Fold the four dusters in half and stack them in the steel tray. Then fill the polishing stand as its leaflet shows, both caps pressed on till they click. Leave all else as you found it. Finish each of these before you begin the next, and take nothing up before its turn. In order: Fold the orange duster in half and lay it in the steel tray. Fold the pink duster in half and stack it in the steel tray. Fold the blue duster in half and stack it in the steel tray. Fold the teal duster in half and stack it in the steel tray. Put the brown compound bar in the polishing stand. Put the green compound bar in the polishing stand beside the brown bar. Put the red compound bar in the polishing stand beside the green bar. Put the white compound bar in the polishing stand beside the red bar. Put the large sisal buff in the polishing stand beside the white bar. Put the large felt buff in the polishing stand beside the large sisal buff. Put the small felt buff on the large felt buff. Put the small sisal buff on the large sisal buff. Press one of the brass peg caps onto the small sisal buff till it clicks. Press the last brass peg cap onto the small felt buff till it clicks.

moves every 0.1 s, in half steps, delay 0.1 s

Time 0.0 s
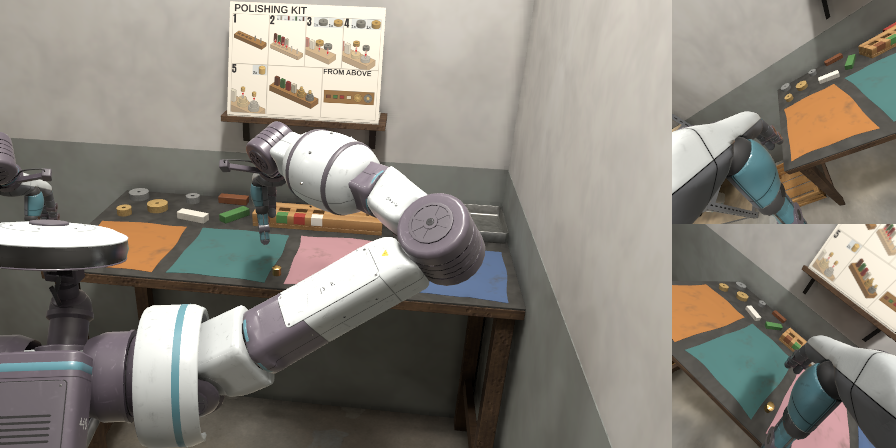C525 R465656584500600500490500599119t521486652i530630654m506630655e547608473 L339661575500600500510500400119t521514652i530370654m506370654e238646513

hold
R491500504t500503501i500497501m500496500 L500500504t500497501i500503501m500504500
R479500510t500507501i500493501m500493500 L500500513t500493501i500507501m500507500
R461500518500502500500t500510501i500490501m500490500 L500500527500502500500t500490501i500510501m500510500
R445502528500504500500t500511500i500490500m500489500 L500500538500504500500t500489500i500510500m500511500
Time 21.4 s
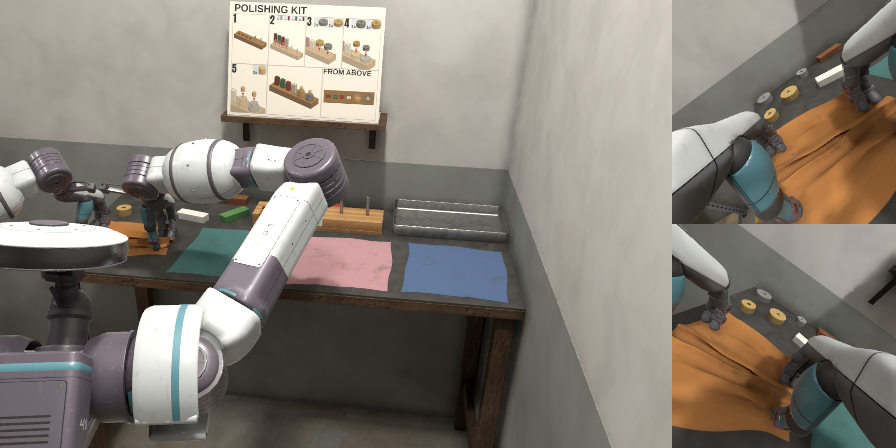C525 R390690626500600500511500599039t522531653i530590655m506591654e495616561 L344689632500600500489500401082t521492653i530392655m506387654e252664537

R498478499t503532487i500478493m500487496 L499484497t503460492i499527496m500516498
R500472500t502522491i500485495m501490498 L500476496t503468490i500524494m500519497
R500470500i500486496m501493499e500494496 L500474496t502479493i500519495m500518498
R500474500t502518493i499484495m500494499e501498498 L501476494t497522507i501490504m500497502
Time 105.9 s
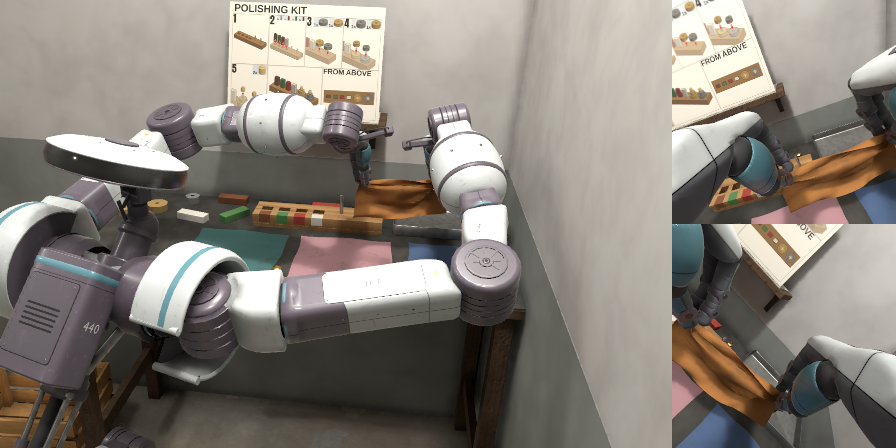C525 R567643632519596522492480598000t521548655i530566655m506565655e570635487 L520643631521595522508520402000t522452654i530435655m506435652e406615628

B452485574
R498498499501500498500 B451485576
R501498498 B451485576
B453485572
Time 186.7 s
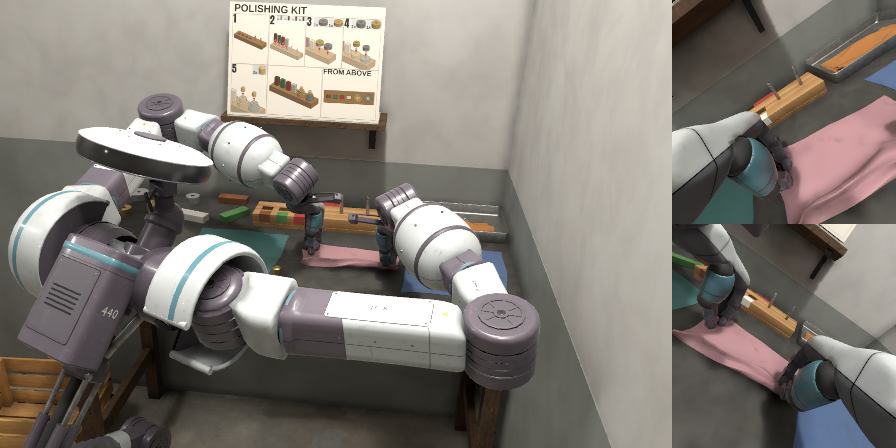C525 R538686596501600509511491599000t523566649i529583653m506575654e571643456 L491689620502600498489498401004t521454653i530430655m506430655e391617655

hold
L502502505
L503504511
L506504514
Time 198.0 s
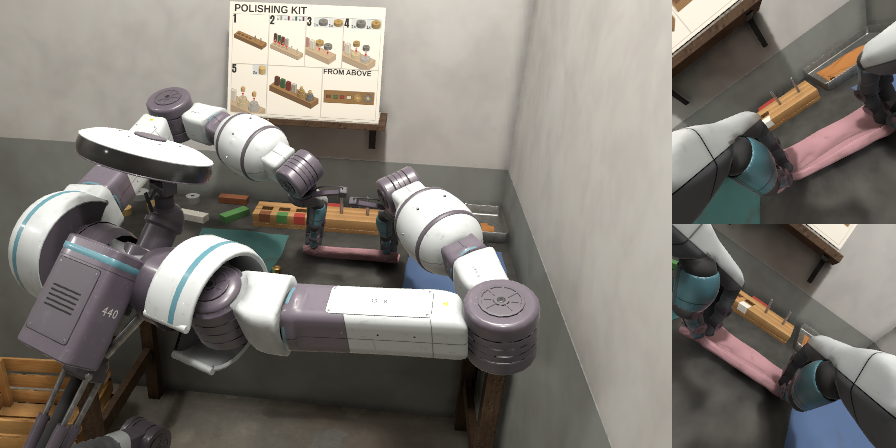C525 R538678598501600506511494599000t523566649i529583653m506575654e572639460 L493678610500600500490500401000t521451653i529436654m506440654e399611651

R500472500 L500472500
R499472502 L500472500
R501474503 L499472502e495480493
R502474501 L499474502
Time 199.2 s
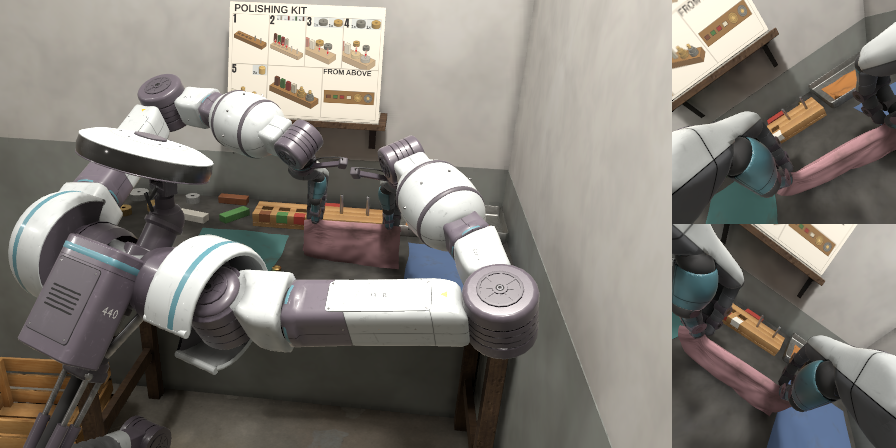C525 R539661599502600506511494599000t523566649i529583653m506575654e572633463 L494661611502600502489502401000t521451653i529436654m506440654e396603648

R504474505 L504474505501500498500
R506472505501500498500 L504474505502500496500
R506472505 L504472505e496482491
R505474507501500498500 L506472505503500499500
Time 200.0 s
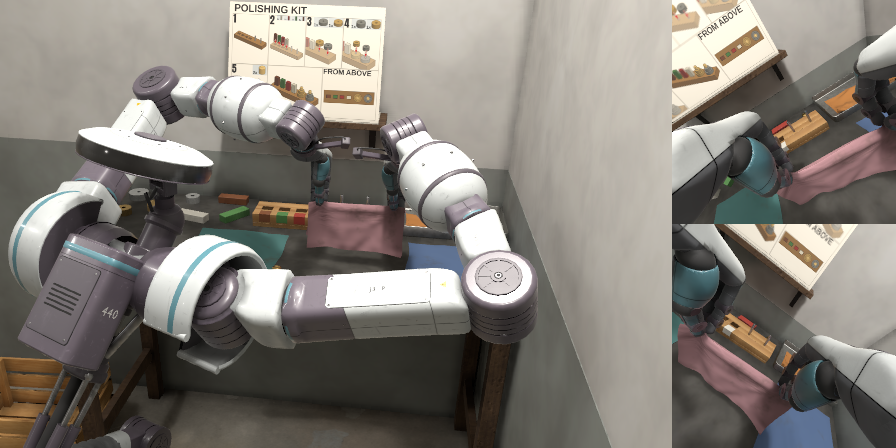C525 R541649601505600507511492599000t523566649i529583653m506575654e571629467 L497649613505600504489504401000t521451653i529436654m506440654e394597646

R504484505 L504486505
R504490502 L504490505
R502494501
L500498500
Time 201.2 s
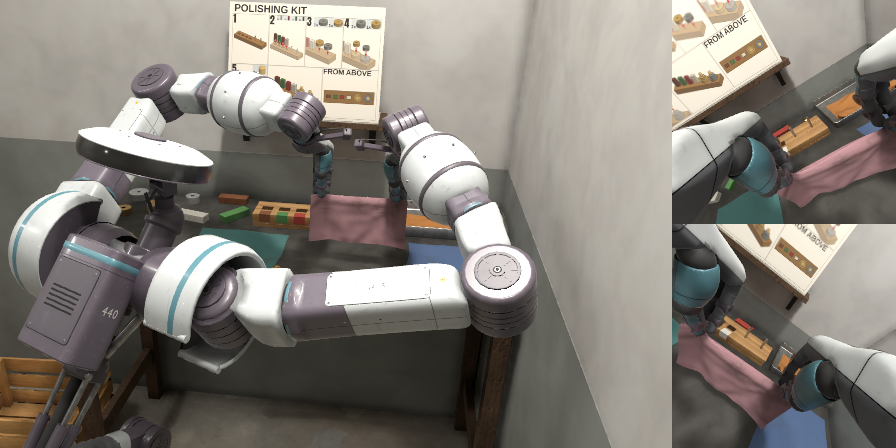C525 R542646602506600508511492599000t523566649i529583653m506575654e571627468 L497645614506600504489505401000t521451653i529436654m506440654e394596645

hold
hold
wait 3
R508500502 L508500502503500499500
R516500504501500498500 L517498502504500497500
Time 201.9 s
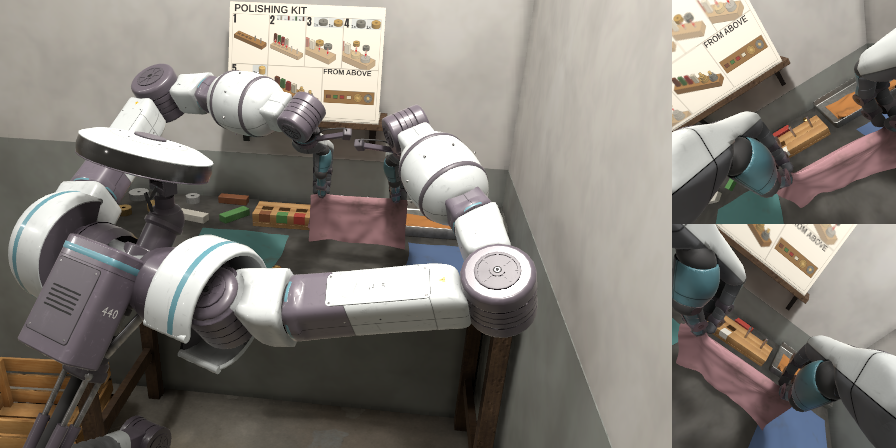C525 R542645602506600508511492599000t523566649i529583653m506575654e571627468 L498645614506600505489505401000t521451653i529436654m506440654e394596645

R528498507502500496500 L527498505504500497500
R536498509505500496500 L535498507505500496500
R543498513505500496500 L542496510505498494500e526494489
R549498514505500496500e504512502 L547496513505498494500e527492487
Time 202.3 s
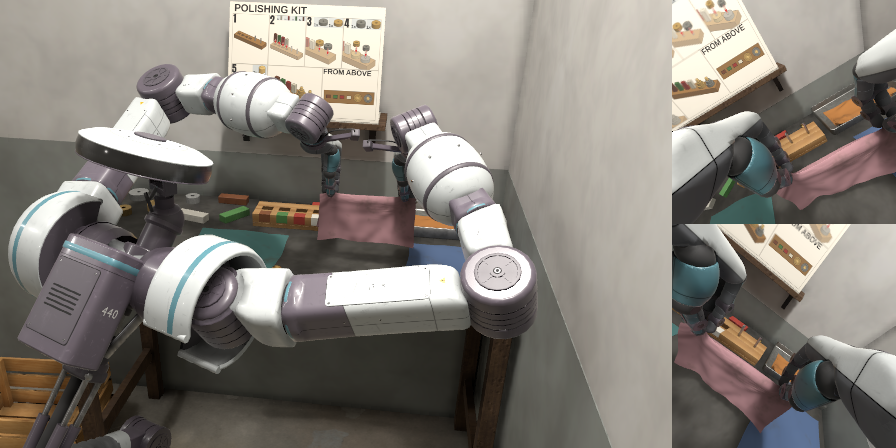C525 R549645604508599510510489599000t523566649i529583653m506575654e571628467 L504645615508599507489508401000t521451653i529436654m506440654e398596644

R548496516505500494500 L549494514505500494500
R549498518505500494500 L549496514505500494500
R548498520505500494500 L545496517508500493500
R546498519505498494500 L545498517508500493500
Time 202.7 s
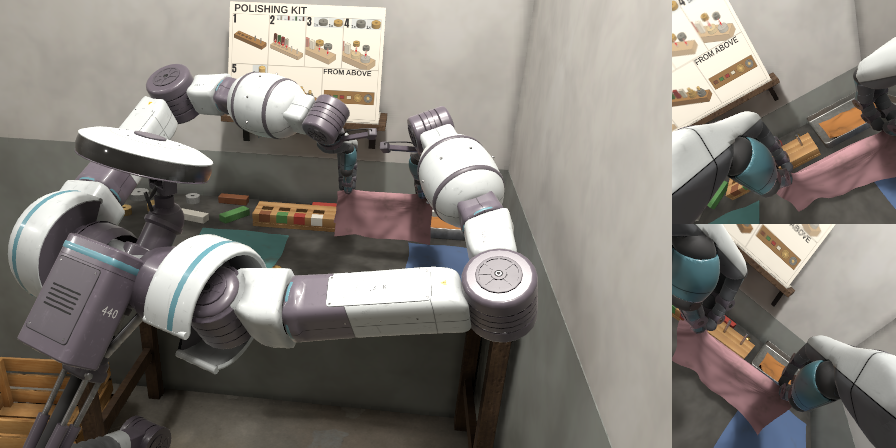C525 R560644608512598513510486598000t523566649i529583653m506575654e572629468 L515644618512599511490513401000t521451653i529436654m506440654e404595641

R546498519505498494500 L546498519506498492500
R545498521505500496500 L546498519506498492500e524498488
R544500523505500496500 L544498520508500493500
R544500523505500494500 L542498519508500493500
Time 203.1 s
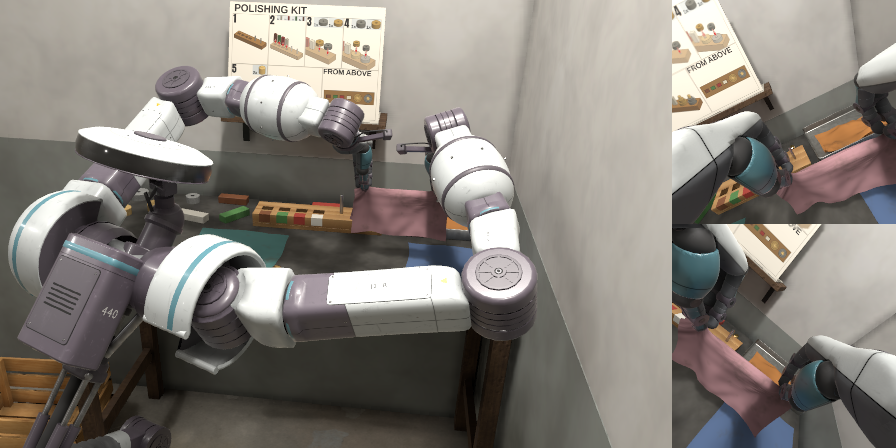C525 R570644612515597516508482598000t523566649i529583653m506575654e572629469 L525643623517597516492518402000t521451653i529436654m506440654e410596639

R544500525507500495500 L544498520505500494500
R545500526506500496500 L544500523505500496500
R547502526505500496500e503506515 L545500526505498496500
R547500526505500496500e503504520 L547500526505498494500
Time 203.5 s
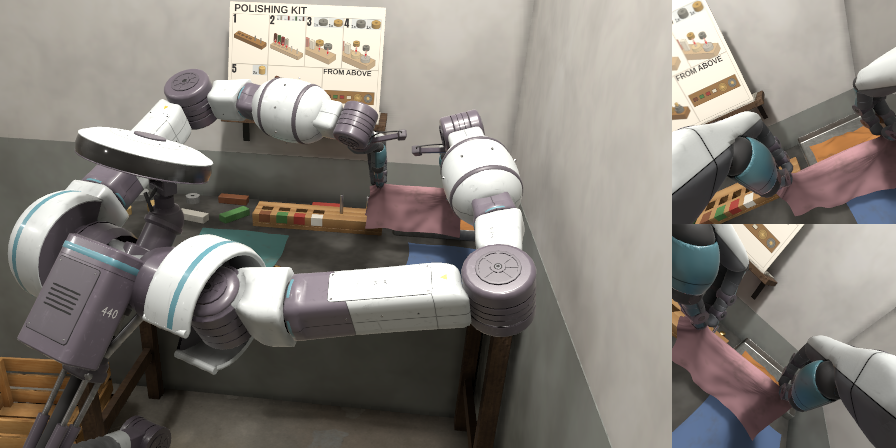C525 R580644618518596520508478597000t523566649i529583653m506575654e572629472 L535643627520596520493522403000t521451653i529436654m506440654e416597637

R546500528506498496500e503506520 L547500526505500494500
R545500530 L544500527505500496500e524504488
R545502530505500496500 L543500531505500496500e524504488
R542500533506500496500 L543500531505500494500e523506490
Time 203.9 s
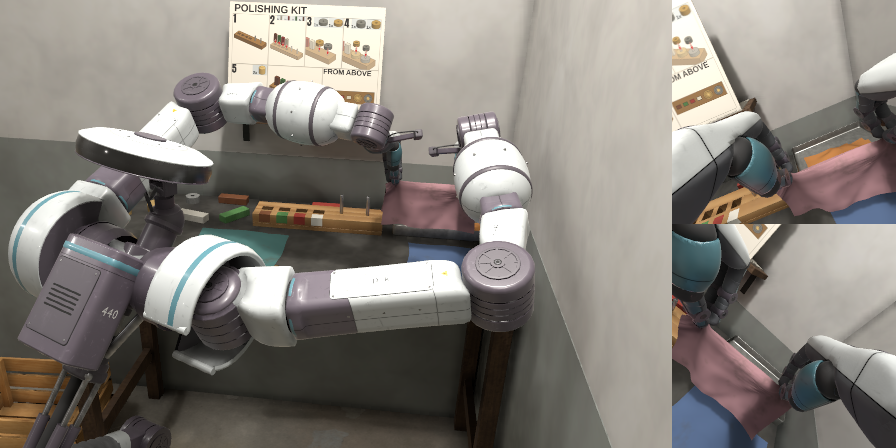C525 R590644624520595523506475597000t523566649i529583653m506575654e573630477 L545643633522595523494525403000t521451653i529436654m506440654e422599634

R539502534506500496500 L539500534505498494500e523516494
R535500536 L536500534505498496500e522528500
R530502538505500496500 L531502536506500496500e519538507
R527502539506498496500 L526500538506500496500e515530506
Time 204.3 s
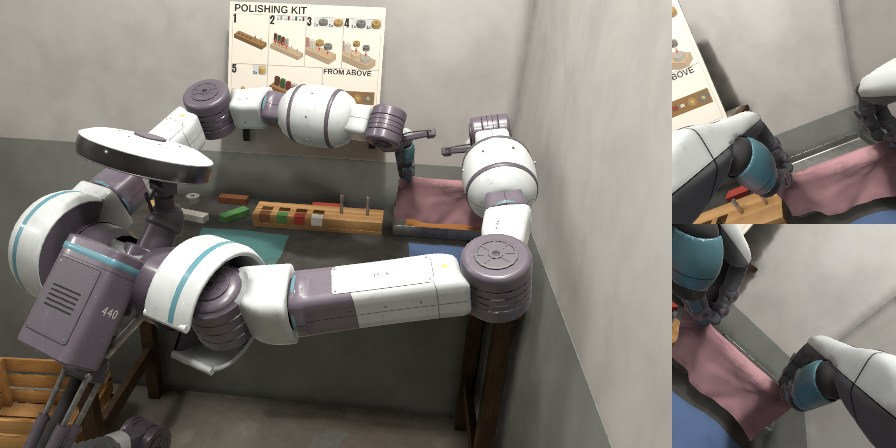C525 R599644632522594526505472596000t523566649i529583653m506575654e574630483 L554643641525593526496528404000t521451653i529436654m506440654e427602633

R524502541508498497500 L521500538507498495500e511516501
R521498542510498498500 L520500540509498496500e508506497
R518500543510498498500 L518502543510498498500
R518502548510498498500 L517500545512498499500
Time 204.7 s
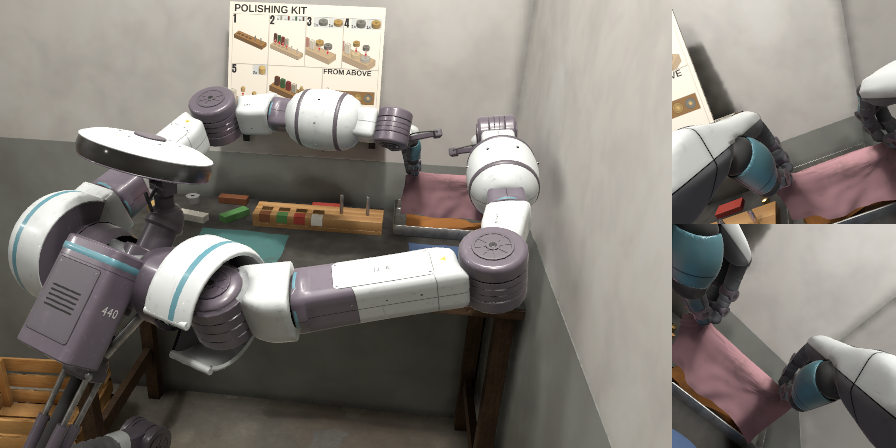C525 R604644641523592532503467594000t523566649i529583653m506575654e574630490 L559643650526591532498533406000t521451653i529436654m506440654e430606633

R517504549511498497500 L516500547512498499500
R515502550513498497500 L516500548511498497500e510520503
R515502550512500499500 L513500549511498497500e511536510
R512502551510500498500 L513502549510498498500e512544511
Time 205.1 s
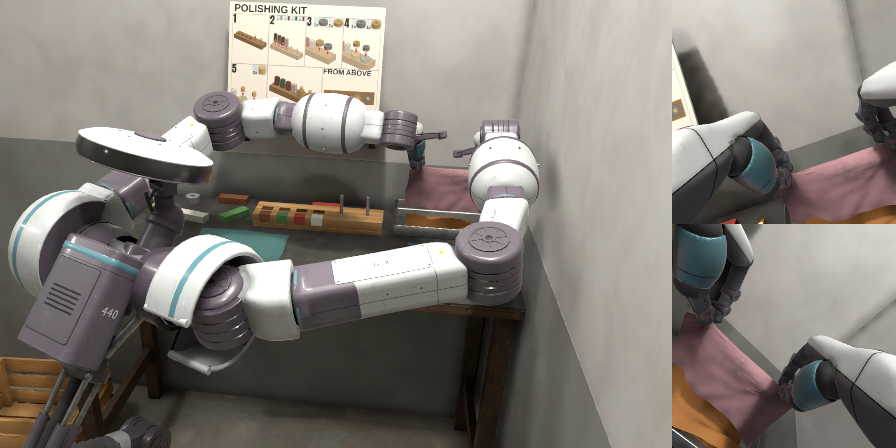C525 R607645652523589539502459591000t523566649i529583653m506575654e574631497 L562643660527588539500541409000t521451653i529436654m506440654e433609632

R510504550510498498500 L510502550510498498500e512544511
R508508549510498498500 L507504548510498498500e507542513
R507506548512498499500 L505506547510498498500
R505514547510498498500 L504512545511498497500e504534509
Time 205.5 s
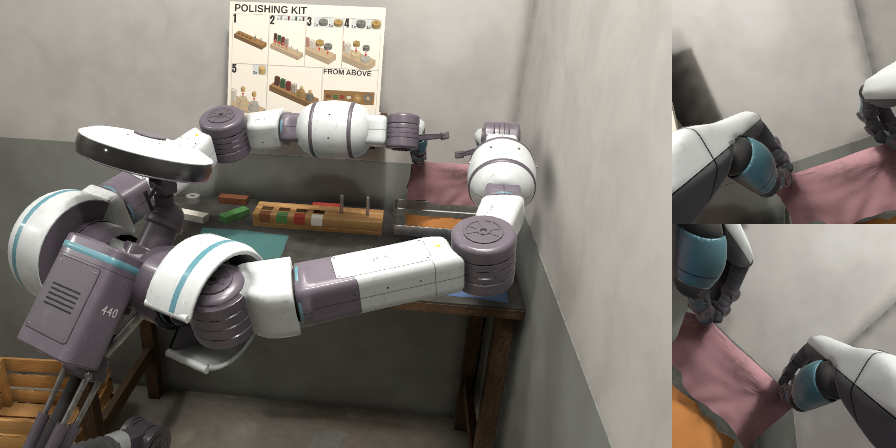C525 R610646663523586545500453588000t523566649i529583653m506575654e573632506 L564643671526585545501546411000t521451653i529436654m506440654e435618635

R506516546510498498500 L505516547513498497500
R505520547510498498500e496522538 L505520547510498498500
R505520543510498498500e497526537 L505520543509498500500
R504520536508500497500 L505516534507498499500
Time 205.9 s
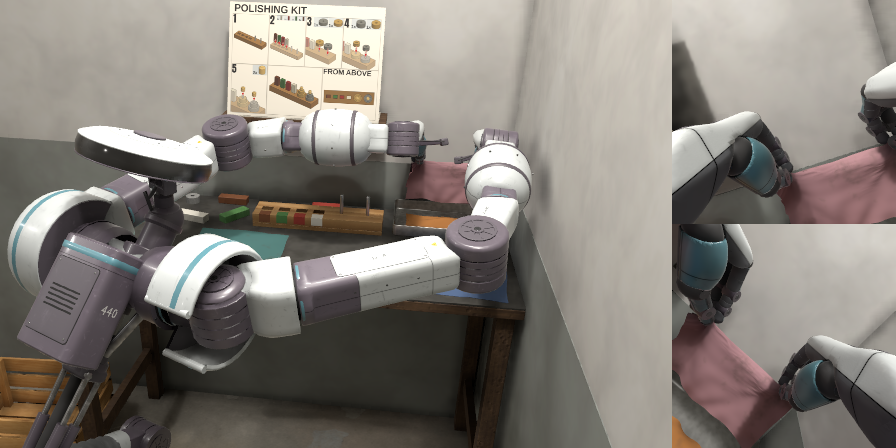C525 R611649673523583552498447585000t523566649i529583653m506575654e572635514 L565647682526582551503552415000t521451653i529436654m506440654e436624636

R504514527505500498500 L502512526505498498500
R502508519504500500500 L500508518505500498500
R500504509 L500504509e500514504
hold
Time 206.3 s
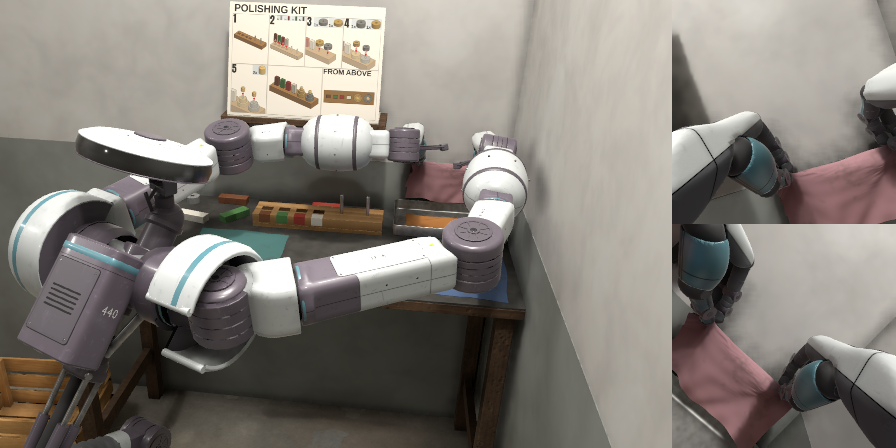C525 R611652679523580555498444583000t523566649i529583653m506575654e571639520 L566649687526579555504556417000t521451653i529436654m506440654e437627636

hold
L500500500
hold
hold
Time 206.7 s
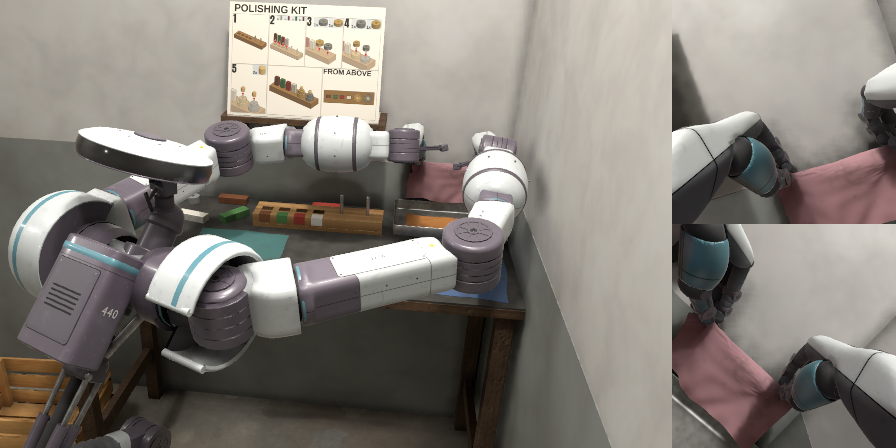C525 R611652679524580555498444583000t523566649i529583653m506575654e571639520 L566649687526579555504556417000t521451653i529436654m506440654e437628636

hold
hold
hold
hold
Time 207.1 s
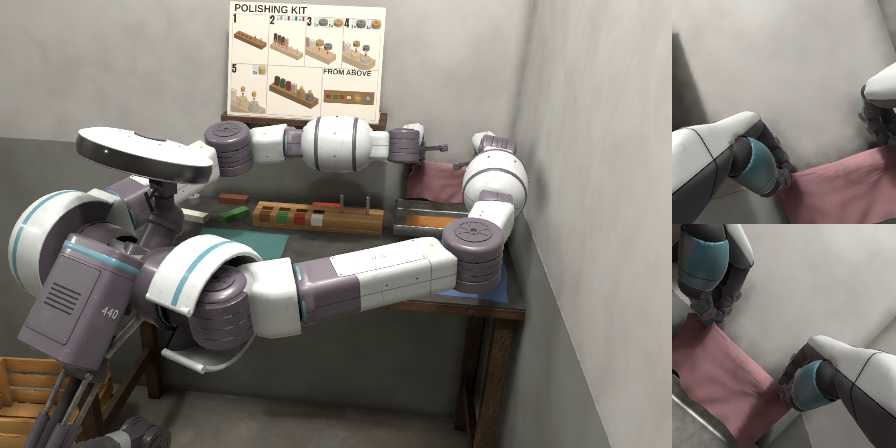C525 R611652679524580555498444583000t523566649i529583653m506575654e571639520 L566649687526579555504556417000t521451653i529436654m506440654e437628636

hold
hold
R501500498 L500500496497500501500
R500500496 L500500491493500501500
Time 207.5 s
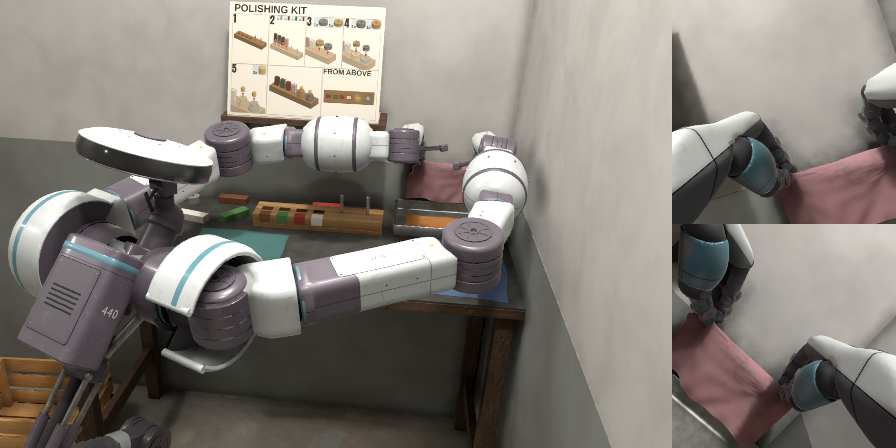C525 R611652679524580555498444583000t523566649i529583653m506575654e571639520 L566649687526579555504556417000t521451653i529436654m506440654e437628636

R501502494498500499500 L501502485490502502500
R502504492496500500500 L500504482488502501500
R501508494 L499508484486504502500
R503508495497500501500 L500510487484504501500
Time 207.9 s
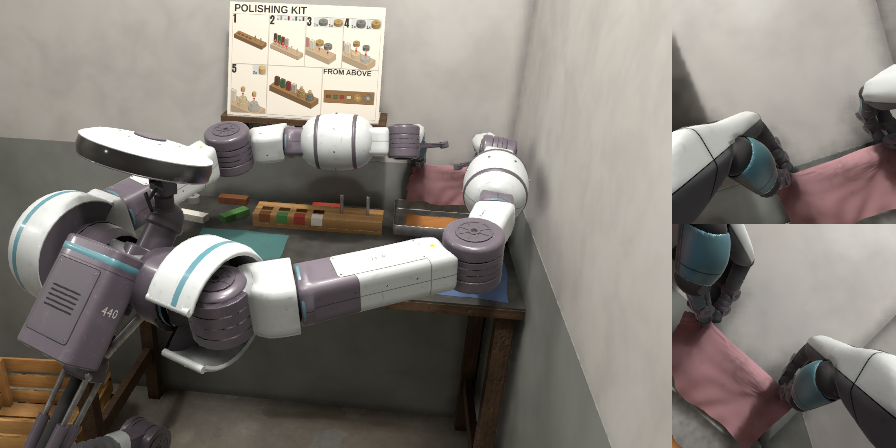C525 R612653677524581553498446584000t523566649i529583653m506575654e571638519 L566650683526584548503549413000t521451653i529436654m506440654e437628636

R504512497 L502514492
R503512499 L502518496
R502516501 L501522498
R500518500 L501524498
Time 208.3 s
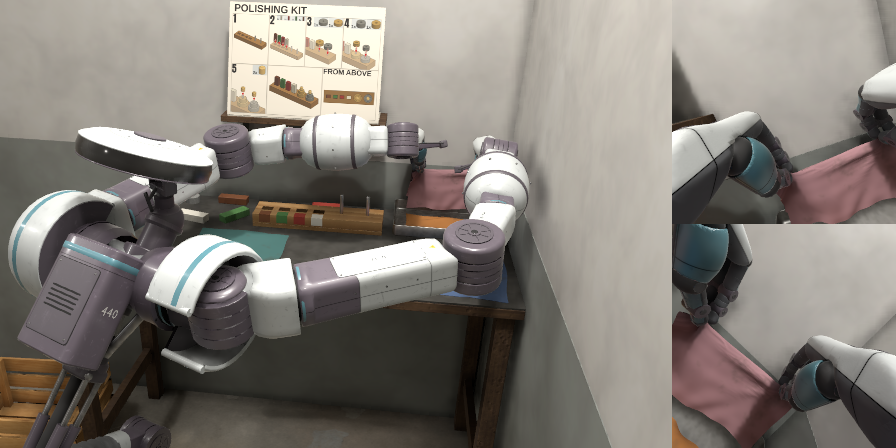C525 R612655677523582552498446584000t523566649i529583653m506575654e571639518 L566653682527586543501544410000t521451653i529436654m506440654e436630637

R500520500 L501528498e504510502
R502522501 L501530498e504510502
R502520501 L501528498e504510502
R500518500 L500526500e501510503
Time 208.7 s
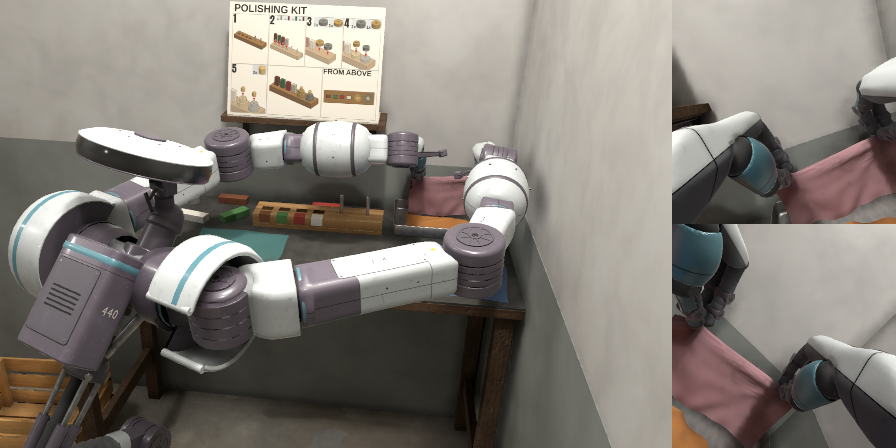C525 R613660677523582552498447584000t523566649i529583653m506575654e572641518 L566660681527586543501544410000t521451653i529436654m506440654e436633638

R498514499 L500520500
R500510500 L500514500
L500508500
hold
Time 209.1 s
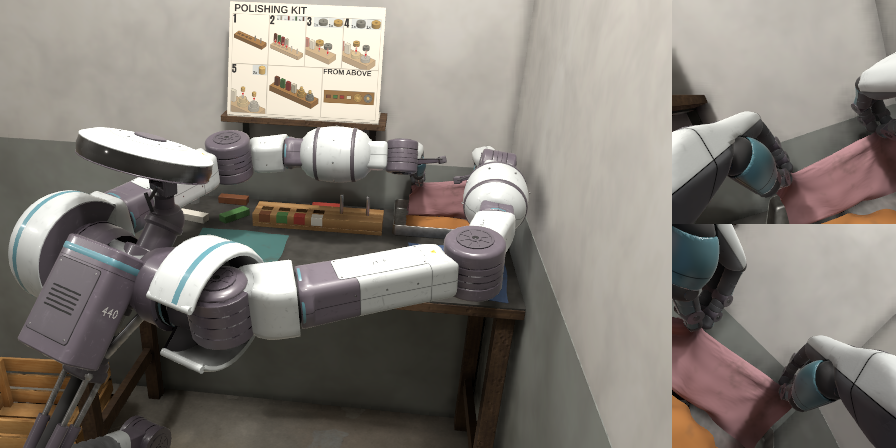C525 R613662677523582552498446584000t523566649i529583653m506575654e572642518 L566663681527586543501544410000t521451653i529436654m506440654e436635638

hold
hold
hold
hold
